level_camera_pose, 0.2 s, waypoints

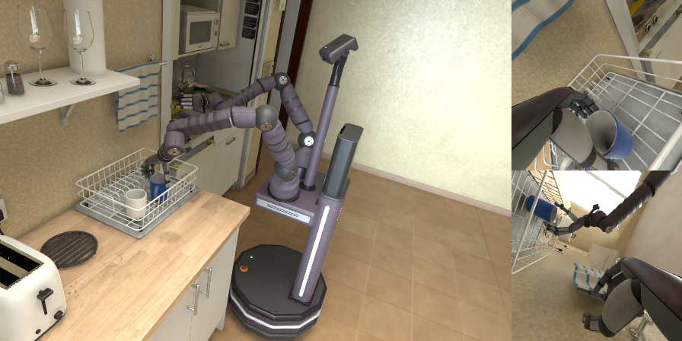R -316 605 1631, -97 10 -23, 19 -28 -94, 19, tips 15 17 139, 15 67 141, 7 35 80, -9 32 71, -22 32 63. L -297 816 1280, 0 100 0, 75 0 -66, 94, tips 15 13 140, 21 -97 141, 4 -97 141, -12 -97 136, -27 -99 121. Camera 933, 7 48 87, 99 -15 0
R421651658403510477519472406019t500500500i500500500m500500500r500500500l500500500 L426704570500600500575500434094t500500500i500500500m500500500r500500500l500500500

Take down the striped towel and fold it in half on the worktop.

R417654655406497466534480408019r500499499l500500499 L427693569499600500577501437081t500492500i500509500m500509500r500508500l500509500
